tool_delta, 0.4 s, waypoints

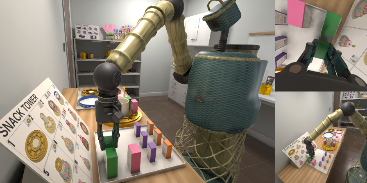R -87 322 452, 0 100 0, -94 0 -33, 31. Camera 400, 1 29 96, 100 -5 0

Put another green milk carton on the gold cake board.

R498500481500500498498
